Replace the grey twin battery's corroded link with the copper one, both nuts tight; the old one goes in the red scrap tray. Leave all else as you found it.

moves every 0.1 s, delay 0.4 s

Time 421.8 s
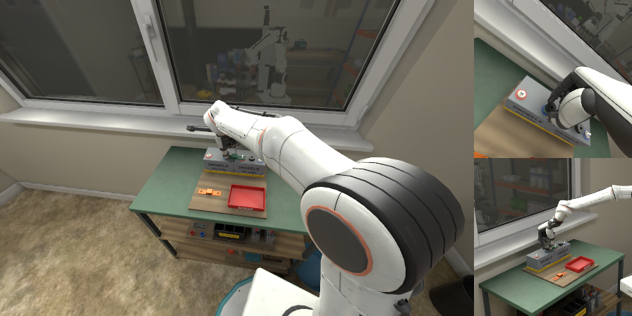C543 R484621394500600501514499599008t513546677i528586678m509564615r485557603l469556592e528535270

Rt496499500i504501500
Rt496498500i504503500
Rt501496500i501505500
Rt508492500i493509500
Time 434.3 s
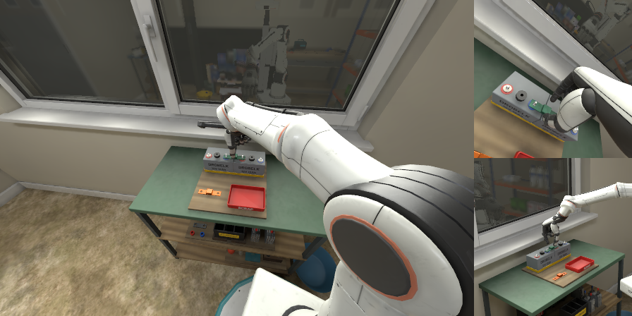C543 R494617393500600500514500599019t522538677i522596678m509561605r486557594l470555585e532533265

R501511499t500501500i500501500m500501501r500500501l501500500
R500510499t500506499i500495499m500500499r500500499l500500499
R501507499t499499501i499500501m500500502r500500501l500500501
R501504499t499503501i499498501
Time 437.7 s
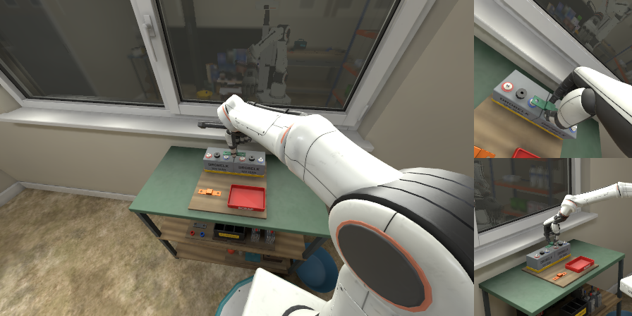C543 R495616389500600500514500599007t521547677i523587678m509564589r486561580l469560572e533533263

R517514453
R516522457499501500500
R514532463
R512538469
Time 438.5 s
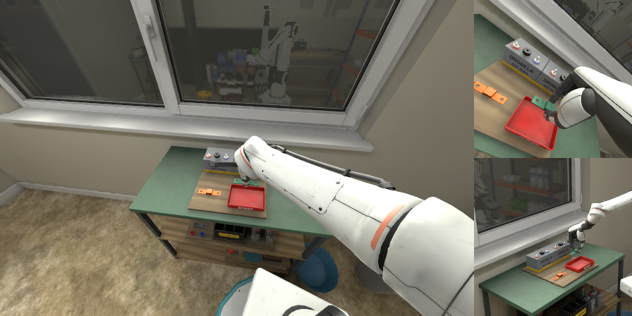C543 R507628355499600502515498599007t522547677i523587678m509564589r486561580l469560572e546529232

hold
hold
hold
hold
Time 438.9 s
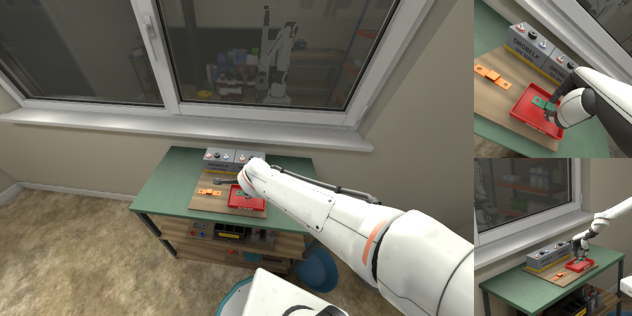C543 R508639350500600501515499599007t522547677i523587678m509564589r486561580l469560572e546529232

R501503500
R501508500
R501512499
R500513499
R500513499
R501511499t502513496i501487496
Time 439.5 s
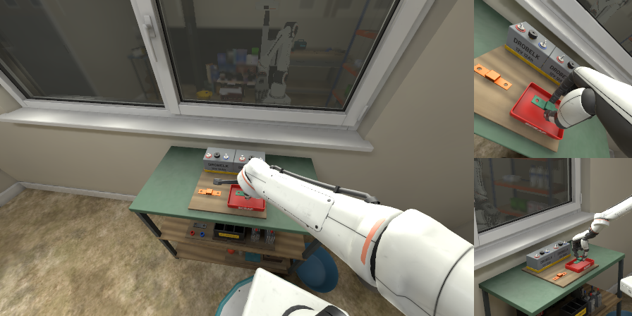C543 R508639350500600501515499599007t522547677i523587678m509564589r486561580l469560572e546529232

R501506500t500505499i500496499
R501502500t500499500i500501500
Rt500499500
R501499499t500498500i500502500
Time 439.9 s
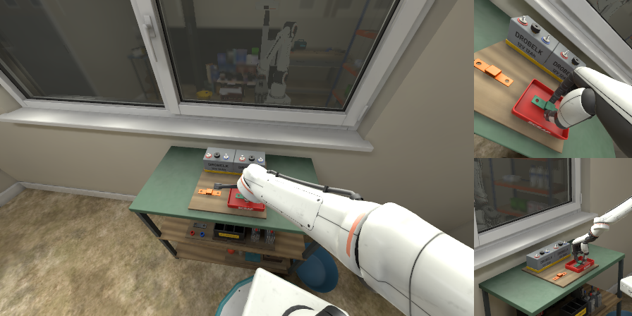C543 R508645350500600500515500599007t522547677i523587678m509564589r486561580l469560572e545529235

Rt500498500i500502500
Rt500494500i500506500m500499502r500499502l500499502
Rt500493500m500500503r500500505l500500504
Ri499503500m500498510r500499506l501497507
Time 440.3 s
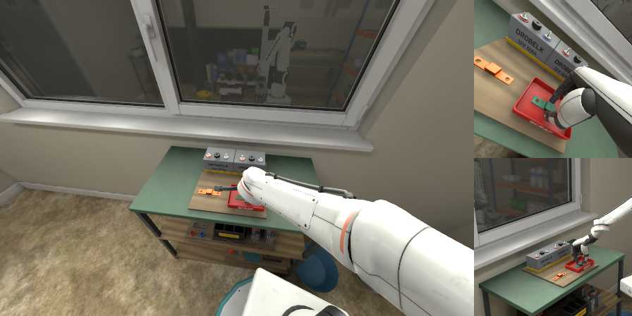C543 R508647350500600501515499599010t522545677i522589678m509564589r486561580l469560572e544529237

Rt500498500m499501510r500499504l500498504
R501496499m500499505r500496506l501497506
R501492499m500500503r500497505l501499506
R500487500m500500503r500498505l501498504
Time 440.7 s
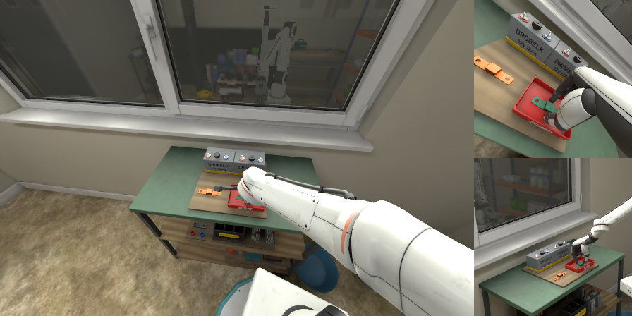C543 R508647350500600501515499599018t522540677i522594678m509563590r486561582l469559574e544529236

R500484500r500500503l501500502
R492483502m500500503r500500503
R481486504m500500503
R467491506l500500501
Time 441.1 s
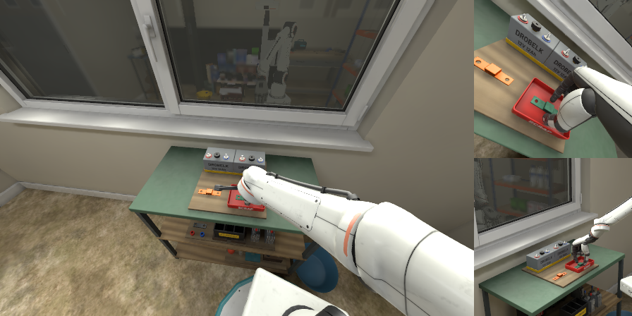C543 R508646350500600501515499599020t522537677i522595678m509562599r486557590l469556582e545529235

R456495508m499500503
R450498509
R449499510
R450501510
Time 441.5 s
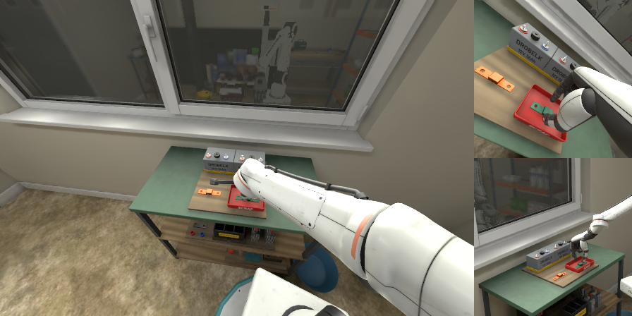C543 R504639351500600501515499599020t522537677i522595678m509562603r486557593l470555584e545529235

R452503509500499501500
R459506507
R469510506500499501500
R483510503
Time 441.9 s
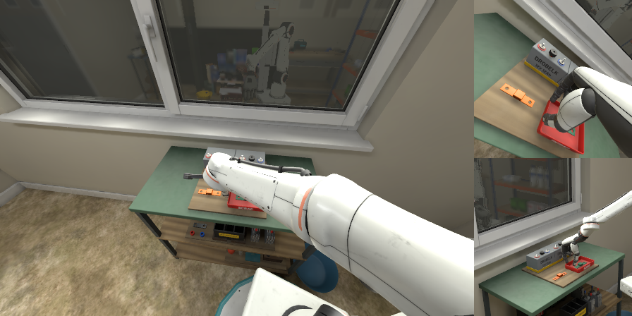C543 R484638356500600501516499599020t522537677i522595678m509562605r486557594l470555585e538529247

R495505501
R501500500i501500500
hold
hold
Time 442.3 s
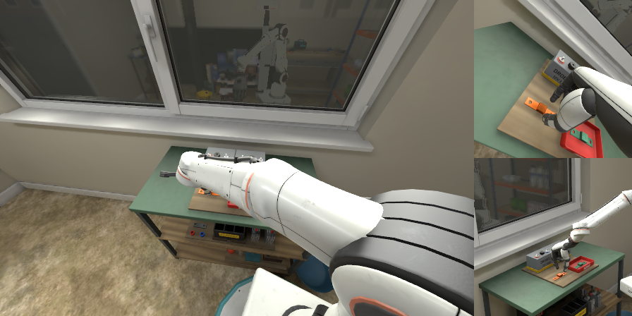C543 R466641359501600500515500599020t522537677i522595678m509562605r486557594l470555585e528532257

hold
hold
Ri499500500
R502500500
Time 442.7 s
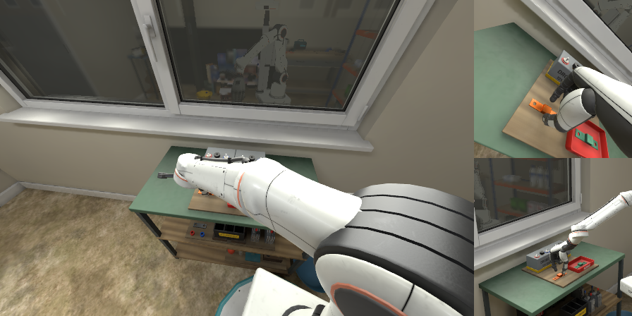C543 R464642360500600500514500599020t522537677i523595678m508562605r486557594l470555585e526532258

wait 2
R501501500t500502500i500498500
R502504501
R502509501
R501511500
R501511499
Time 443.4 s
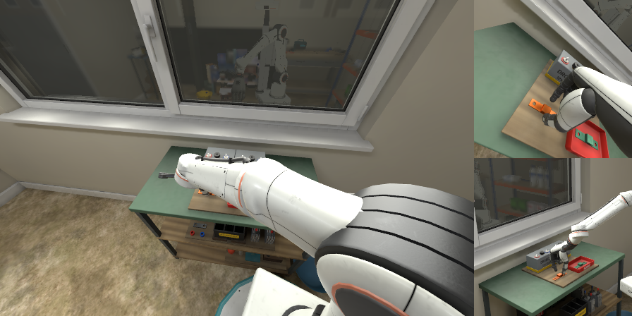C543 R464642360500600500514500599020t522537677i522596678m508562606r486557594l470555585e527532258

R501508499t499504500i500496500
Rt499506500i500494500
R500501500t500506500i501494500
Rt500501499i501492499
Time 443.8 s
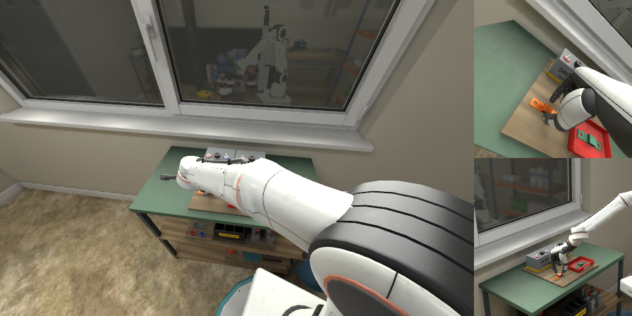C543 R465646360500600500514500599017t522539677i522594679m508562606r486557594l470555585e526533259

Rt500500499i501492499m499500500
Ri501492499
R501501498
Rt500504499i500494498l501500499
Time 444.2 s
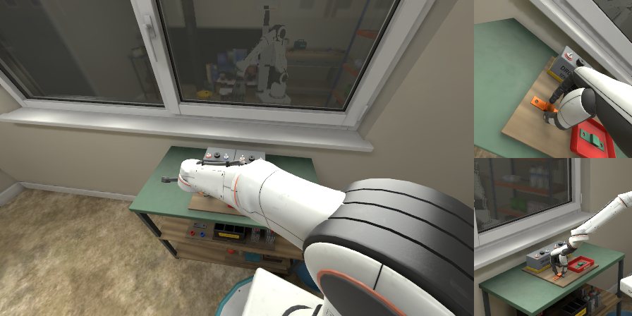C543 R465648361500600501514499599012t521543677i522591679m508562606r486557594l470555585e525533260

Rt501511497i501488496m501500496r500501497l500501497
Rt502517495i502483494r500500496l501500496
R501496499t502518495i502482494m501500495r500500496l501501496
R501489499m501500495r500500496l501501496
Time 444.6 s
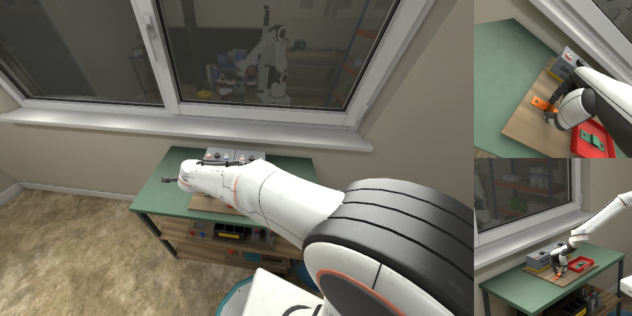C543 R465648361500600501514499599010t521543677i523587679m508562606r486557594l470555585e525533260

R502476501r500500496l501501496
R504465504m500500496r500500496
R508456509m500500496r499501496l500501497
R512451514m500500496r499501496l500501497
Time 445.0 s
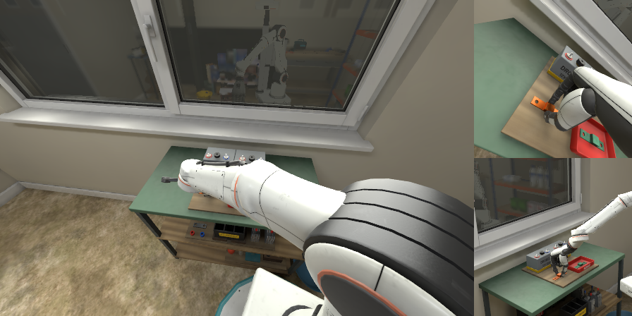C543 R465647360500600500514500599008t521544676i522585678m509562601r486557590l470556580e525533260

R518451520m500500496r500501496l500501497
R523457525m500500496r500501497l500501497
R528467531
R533477536t501517495m500501497r499502498l500501498
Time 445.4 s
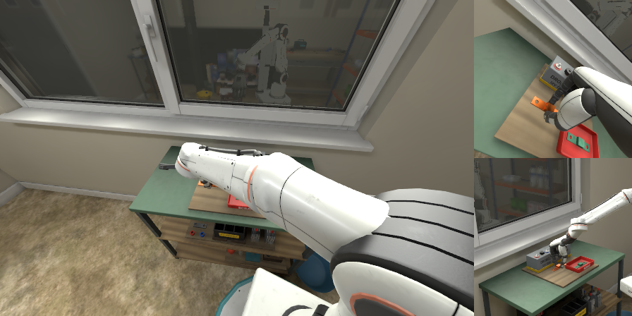C543 R467632363500600501514500599008t521544676i522585678m509563596r486557585l470558576e529531256

R536488539
R536495539
R530499532m500500499r500502499
R523500525501501500500
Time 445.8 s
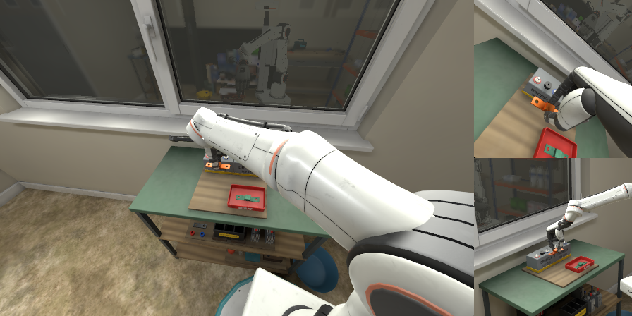C543 R478615375500600500514500599008t521544676i522585678m510563591r486558581l469559573e532531255

R513502514
R504505503
R500505498
R500504498
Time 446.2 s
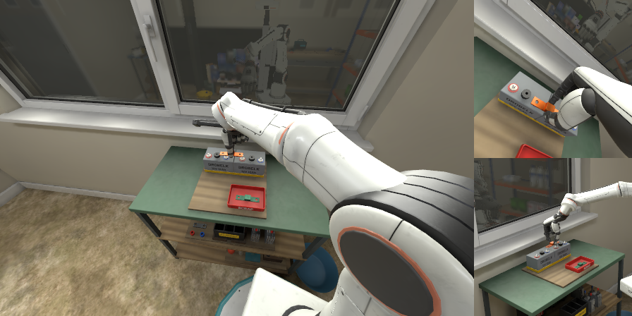C543 R492613390500600499514501599009t520544676i522585678m510564589r486560580l469559572e532532262

R500502499
hold
hold
R501499499
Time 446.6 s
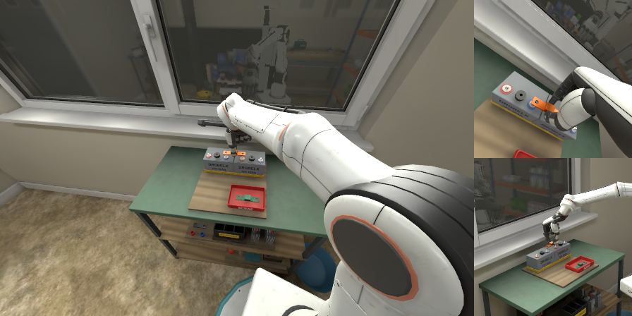C543 R494616392500600500515500599008t520544676i522585678m510564589r486561579l469559572e532533265

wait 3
R500500499500501500500
R500501500500502500500
R500502501
R501503501
